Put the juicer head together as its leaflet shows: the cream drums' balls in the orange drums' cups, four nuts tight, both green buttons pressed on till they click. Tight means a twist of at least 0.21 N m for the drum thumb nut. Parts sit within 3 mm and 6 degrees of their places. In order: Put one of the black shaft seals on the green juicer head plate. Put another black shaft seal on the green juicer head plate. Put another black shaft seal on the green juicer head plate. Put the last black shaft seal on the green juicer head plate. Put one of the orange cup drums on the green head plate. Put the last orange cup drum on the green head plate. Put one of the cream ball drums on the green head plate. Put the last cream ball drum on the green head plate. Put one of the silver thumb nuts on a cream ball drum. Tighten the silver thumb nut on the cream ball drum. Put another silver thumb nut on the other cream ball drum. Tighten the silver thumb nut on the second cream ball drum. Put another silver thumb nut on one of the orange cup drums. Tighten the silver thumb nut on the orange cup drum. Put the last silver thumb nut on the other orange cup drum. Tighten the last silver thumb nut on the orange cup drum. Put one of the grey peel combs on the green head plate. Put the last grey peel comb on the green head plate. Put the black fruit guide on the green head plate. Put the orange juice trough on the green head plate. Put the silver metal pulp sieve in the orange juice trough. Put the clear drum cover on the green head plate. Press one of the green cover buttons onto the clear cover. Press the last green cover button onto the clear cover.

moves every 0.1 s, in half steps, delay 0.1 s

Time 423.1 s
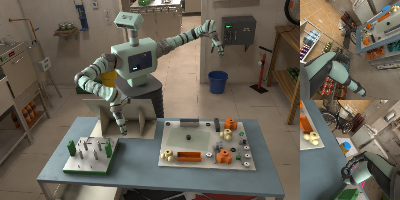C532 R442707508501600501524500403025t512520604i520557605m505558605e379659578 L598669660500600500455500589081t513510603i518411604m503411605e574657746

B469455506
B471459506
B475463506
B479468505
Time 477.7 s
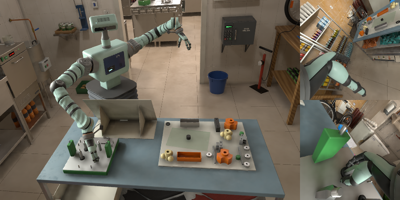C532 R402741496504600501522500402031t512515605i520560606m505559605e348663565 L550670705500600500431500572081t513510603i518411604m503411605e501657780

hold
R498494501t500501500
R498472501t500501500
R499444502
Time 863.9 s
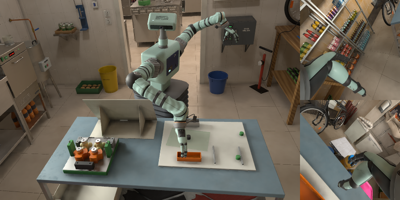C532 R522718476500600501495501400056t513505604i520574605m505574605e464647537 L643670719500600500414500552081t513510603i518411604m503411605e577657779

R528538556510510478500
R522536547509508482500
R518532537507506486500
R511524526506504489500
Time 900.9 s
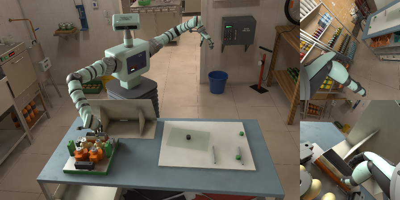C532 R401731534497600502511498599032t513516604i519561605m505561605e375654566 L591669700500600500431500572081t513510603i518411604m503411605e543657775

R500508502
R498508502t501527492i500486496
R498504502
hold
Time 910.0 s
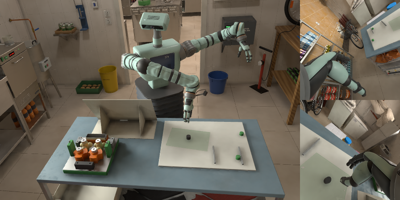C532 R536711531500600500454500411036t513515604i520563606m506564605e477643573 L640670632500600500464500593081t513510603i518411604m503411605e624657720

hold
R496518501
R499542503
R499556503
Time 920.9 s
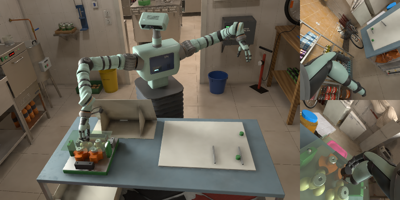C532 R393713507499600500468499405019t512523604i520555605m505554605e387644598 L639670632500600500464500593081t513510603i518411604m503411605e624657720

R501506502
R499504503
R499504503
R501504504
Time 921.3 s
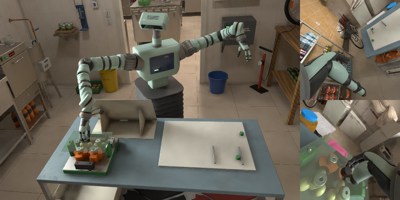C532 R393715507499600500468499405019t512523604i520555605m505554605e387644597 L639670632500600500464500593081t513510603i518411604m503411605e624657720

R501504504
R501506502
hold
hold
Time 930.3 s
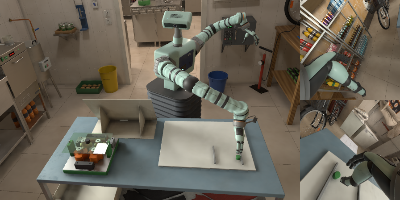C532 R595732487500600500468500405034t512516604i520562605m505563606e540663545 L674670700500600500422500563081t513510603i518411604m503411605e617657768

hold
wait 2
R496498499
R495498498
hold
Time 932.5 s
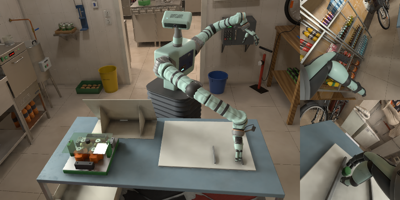C532 R595746486500600500468500405034t512516604i520562605m505563606e544674549 L674670700500600500422500563081t513510603i518411604m503411605e617657768

Ri500495500
Rt500504500i500495500m500494500
Rt500504500i500495500m500494500
Rt500504500i500495500m500494500
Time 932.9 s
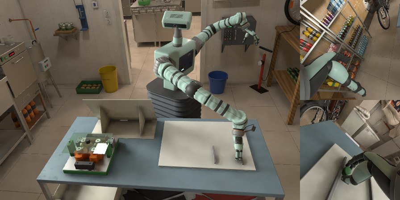C532 R595746486500600500468500405023t512521604i520556605m505556606e544674549 L674670700500600500422500563081t513510603i518411604m503411605e617657768

Rt500504500i500495500m500494500
Rt500502500i499499500m500498499
Rt501506498i499498499m500497498
Rt501511497i499497498m500496497
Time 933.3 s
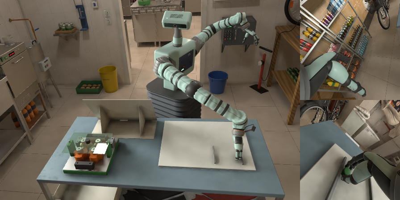C532 R595746486500600500468500405019t512521605i520553606m506552606e544674549 L674670700500600500422500563081t513510603i518411604m503411605e617657768

Rt501512497i499495499
Ri499494499m499494498
hold
R496492501
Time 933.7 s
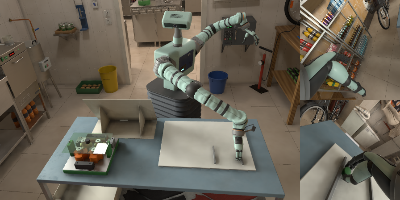C532 R595746486500600500468500405017t513523604i520554606m506553605e544674549 L674670700500600500422500563081t513510603i518411604m503411605e617657768

R496484501
R498478501
R498476501
R496476501
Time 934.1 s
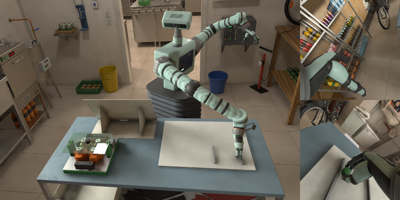C532 R595743487500600500468500405017t513523604i520553606m505552605e544672548 L674670700500600500422500563081t513510603i518411604m503411605e617657768

R496476501
R496484501
R496492499
hold
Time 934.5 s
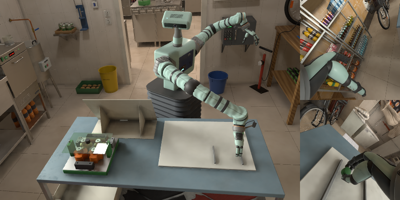C532 R595739487500600500468500405017t513523604i520553606m505552605e542669547 L674670700500600500422500563081t513510603i518411604m503411605e617657768

hold
R488474502500504500500
R473450503500506500500
R447442506500512500500t499511497m500495498
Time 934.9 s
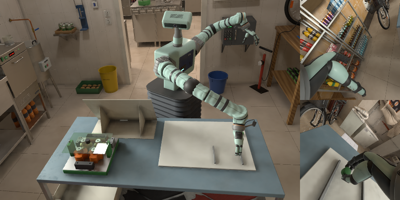C532 R594736487500600500467500406017t513523604i520553606m505552605e541667546 L675670700500600500422500563081t513510603i518411604m503411605e617657768

R420448509500518500500
R404460511502520499500
R393472510502522499500
R389480510503522501500
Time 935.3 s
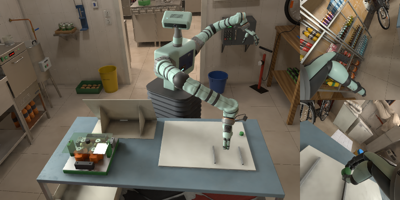C532 R576726488501600499455500411017t511523604i520553606m505552605e527654540 L674670700500600500422500563081t513510603i518411604m503411605e617657768

R390486512503522501500
R390486512501522502500
R388486512501522502500
R388486512503522501500
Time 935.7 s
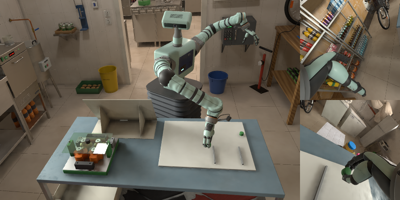C532 R556724490501600499443500418017t511523604i520553606m505552605e508646537 L674670700500600500422500563081t513510603i518411604m503411605e617657768

R388486512503522501500
R390486512501522502500
R390486512501522502500t502511497
R390488512503520501500
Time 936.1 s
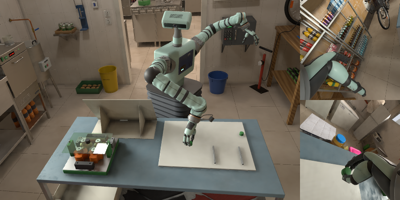C532 R529721493501600499429500430017t511523604i520553606m505552605e489642540 L674670700500600500422500563081t513510603i518411604m503411605e617657768

R390488512503522501500
R390486512501522502500
R390486512501522502500
R390488514500522500500
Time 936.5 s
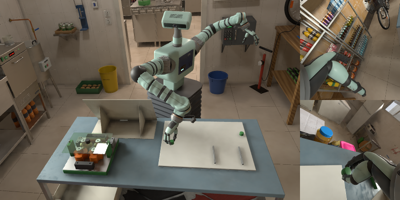C532 R508719495500600500420500440017t512523604i520553606m505552605e471642546 L674670699500600500422500563081t513510603i518411604m503411605e617657768

R392488513500520500500
R392486513501520502500
R392486513501522502500
R392486513501522502500
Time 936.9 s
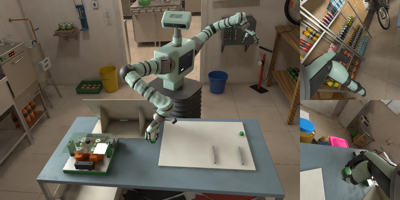C532 R481716497501600500410501455017t512523604i520553606m505552605e455644556 L674670699500600500422500563081t513510603i518411604m503411605e617657768

R392486513501520502500
R394486512498520501500
R392486513498522501500
R391486511501522502500
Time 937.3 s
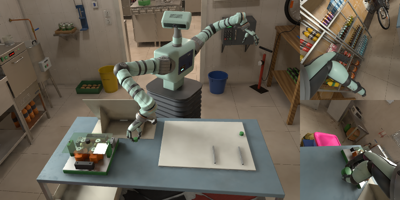C532 R457714500501600500405501470017t512523604i520553606m505552605e445644566 L674670699500600500422500563081t513510603i518411604m503411605e617657768

R396486511501520502500
R398488511500520500500e489488523
R404488511500518500500e491490518
R417492510499516503500e493500511
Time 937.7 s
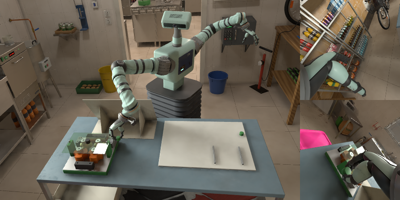C532 R434712502501600500401501486017t512523604i520553606m505552605e441643573 L674669700500600500422500563081t513510603i518411604m503411605e617657768

R431498510499514503500e496504506
R451504505501510502500e498506501
R467506503501506502500
R484506502
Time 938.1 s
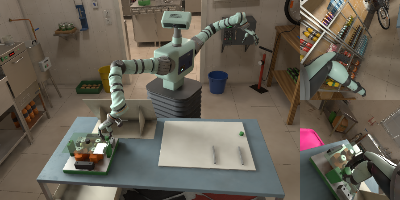C532 R421712503500600500400500494017t512523604i520553606m505552605e440643575 L674669700500600500422500563081t513510603i518411604m503411605e617657768

R496506501
hold
hold
hold
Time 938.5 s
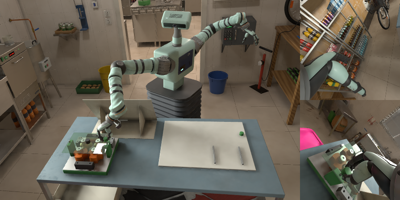C532 R419714503500600501400500495017t512523604i520553606m505552605e440644574 L674669700500600500422500563081t513510603i518411604m503411605e617657768

hold
hold
R503496501i499494497
R504496501
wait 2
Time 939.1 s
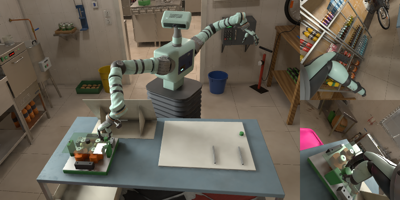C532 R420713503500600500400500495017t512523604i520553605m505552605e440644574 L674669700500600500422500563081t513510603i518411604m503411605e617657768

hold
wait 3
R501500502
R503504501
R503504501
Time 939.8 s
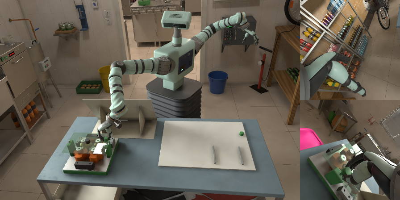C532 R420714503500600500400500495017t512523604i520553605m505552605e440644574 L674669700500600500422500563081t513510603i518411604m503411605e617657768

R500502500
R500504500
R501504502
R501506502
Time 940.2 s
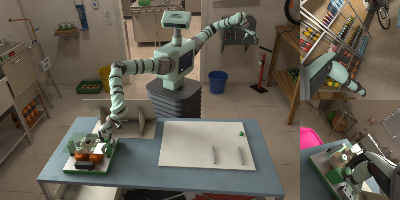C532 R420716503500600501400500495017t512523604i520553605m505552605e440644574 L674669700500600500422500563081t513510603i518411604m503411605e617657768

R498506501
R500506500
R501508502
R501506502
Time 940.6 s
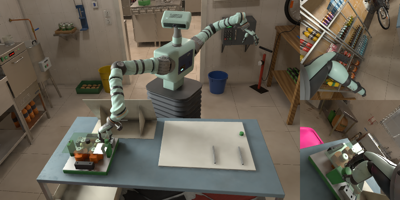C532 R420717503500600500400500495017t512523604i520553605m505552605e440645573 L674669700500600500422500563081t513510603i518411604m503411605e617657768

R500506500e506494494
R500506500e507492495
hold
R500498500
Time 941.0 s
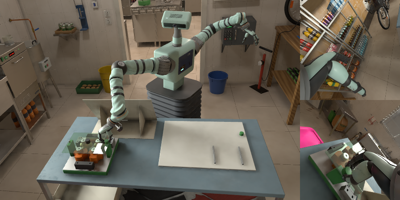C532 R420718503500600500400500495017t512524604i520553605m505552605e441644572 L674670700500600500422500563081t513510603i518411604m503411605e617657768

hold
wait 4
R502498499
R502496499t501508498i499495499m500496499
Rt500502500i500498500m500499500
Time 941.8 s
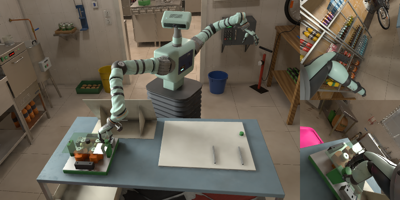C532 R420718503500600500400500495017t512523604i520553605m505552605e441644572 L674669700500600500422500563081t513510603i518411604m503411605e617657768

Rt500499500i500501500m500501500
Rt500499500
Rt500498500i500502500m500502500
Rt500498500i500502500m500502500
Rt500494500i500506500m500507499
Rt501495500i500506500m500509499
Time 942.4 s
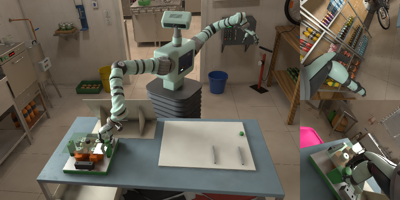C532 R420718503500600500400500495022t512521604i520556605m505555606e441643572 L674669700500600500422500563081t513510603i518411604m503411605e617657768

Rm500506499
hold
R499492503m501500500
R499470503
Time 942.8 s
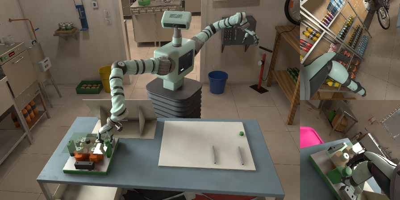C532 R420718503500600500400500495033t512516604i520562605m505563605e441644572 L674669700500600500422500563081t513510603i518411604m503411605e617657768

R503448501
R518432502499498498500
R536428506500494500500e492482526
R565452511500486500500e493488522
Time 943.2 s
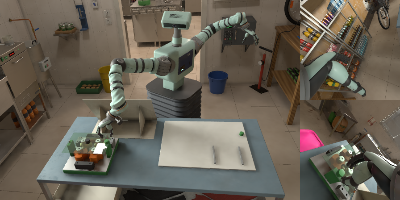C532 R422707503500600500400500494034t512516604i520562605m506563605e440640575 L674669699500600500422500563081t513510603i518411604m503411605e617657768

R590484515500480500500e496490514
R603502514500476500500e499494504
R607510515502476499500e502498495
R605514516502476499500
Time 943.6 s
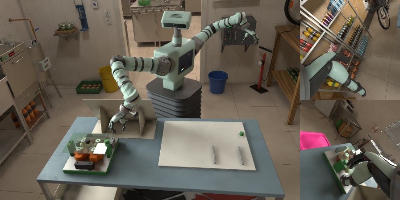C532 R442704506499600499402499479034t512516604i520562605m506563605e439638579 L674669700500600500422500563081t513510603i518411604m503411605e617657768

R605514516501476497500
R605514516501476497500
R605512516502476499500
R605514516501476497500e521508463
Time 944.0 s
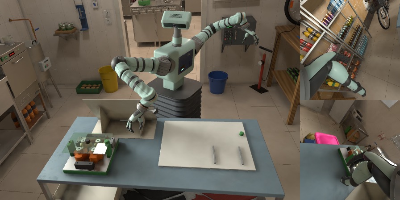C532 R465707510499600500408499461034t512516604i520562605m506563605e442638575 L674670700500600500422500563081t513510603i518411604m503411605e617657768

R605514516499476498500e525512457
R605512516499474498500e532510453
R603512516502474499500e541510447
R603512516502476499500
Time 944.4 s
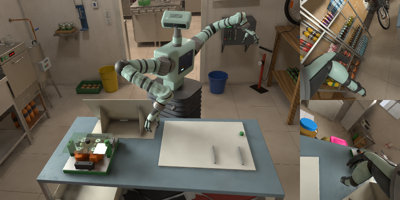C532 R488710513500600500417499445034t512516604i520562605m506563605e448639565 L674669700500600500422500563081t513510603i518411604m503411605e617657768

R603512516501476497500
R603514516499476498500
R603512516499476498500
R601512515501476497500
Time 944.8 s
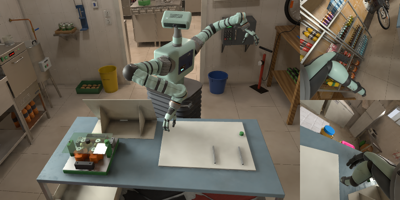C532 R511714517500600500428499430034t512516604i520562605m506563605e460642553 L674670700500600500422500563081t513510603i518411604m503411605e617657768

R601512515500476500500
R602512517500476500500
R602512517501476497500
R603512514499476498500
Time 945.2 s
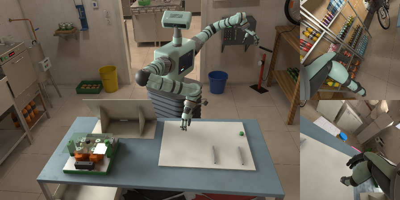C532 R534717521499600500442500419034t512516604i520562605m506563605e476646542 L674670699500600500422500563081t513510603i518411604m503411605e617657768

R601510515499476498500
R602512517499476498500
R602512517499476498500
R601512515499476498500
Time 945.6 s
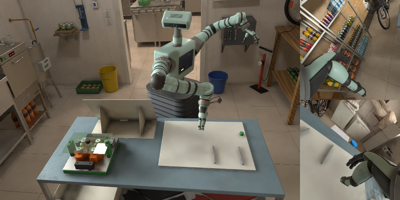C532 R557720524499600500458500409034t512516604i520562605m506563605e496650537 L674670700500600500422500563081t513510603i518411604m503411605e617657768

R601512515499474498500e583510500
R599512516499474498500e586500508
R600510513499476498500e588506513
R600510513499476498500e580514516
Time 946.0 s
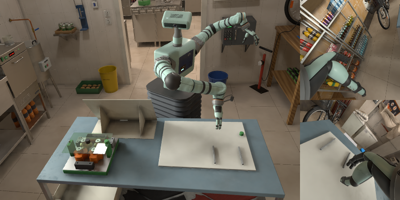C532 R580724528499600500476500403034t512516604i520562605m506563605e515652537 L674670700500600500422500563081t513510603i518411604m503411605e617657768

R599512516501476497500e580510522
R594512513501476497500e573510525
R587510512499478498500
R571512509499482498500
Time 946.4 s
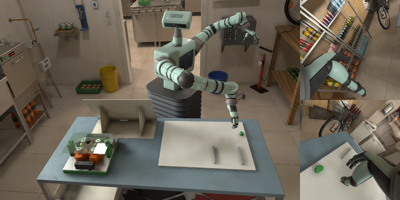C532 R602727531499600501493501400034t512516604i520562605m506563605e533655542 L674670700500600500422500563081t513510603i518411604m503411605e617657768

R555512506499486496500
R535516502499492496500
R519516500499496498500
R506512500
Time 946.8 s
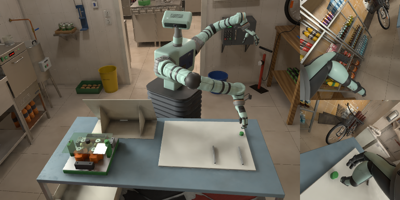C532 R613730533499600500501500400034t512516604i520562605m506563605e543659547 L675670700500600500422500563081t513510603i518411604m503411605e617657768

R499506498
hold
R496498499
hold
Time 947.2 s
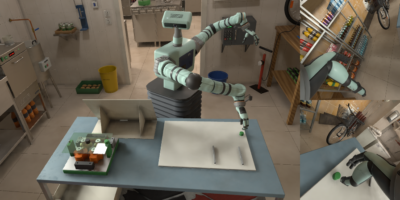C532 R615732533500600500502500400034t512516604i520562605m506563605e544661548 L674670700500600500422500563081t513510603i518411604m503411605e617657768

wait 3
R496498499
R494498500
hold
hold
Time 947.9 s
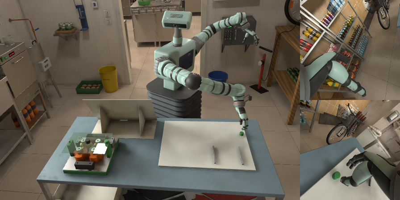C532 R614732533500600500502500400034t512516604i520562605m506563605e544661547 L674670700500600500422500563081t513510603i518411604m503411605e617657768

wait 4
R498518501
R498538501e509514507
R498546501499498498500
R500544500
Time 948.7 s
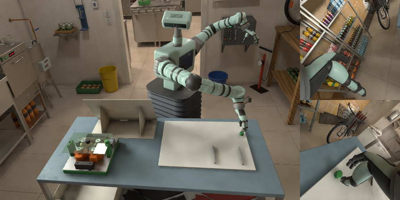C532 R614737533500600500502500400034t512516604i520562605m506563605e545663548 L674670700500600500422500563081t513510603i518411604m503411605e617657768

R499538503
R496524501
R496510499
R497502499
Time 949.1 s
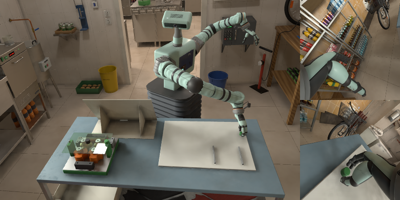C532 R614745533500600500503500400034t512516604i520562605m506563605e546668549 L674670700500600500422500563081t513510603i518411604m503411605e617657768

hold
Rt500502500i500498500m500498500
Rt500505500i500496500m500496500
Ri500496500m500496500
Rt500504500i500496500m500496500
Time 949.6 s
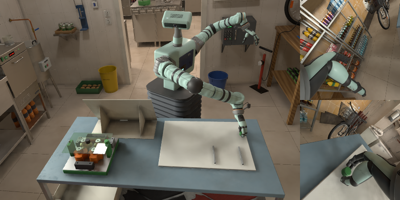C532 R614746533500600500503500400030t513518604i520560605m506561605e547668549 L674670700500600500422500563081t513510603i518411604m503411605e617657768

Rt500504500i500496500m500496500
Ri500496500m500496500
Rt500503500i500496500m500496500
Rt500499500i500501500m500496500
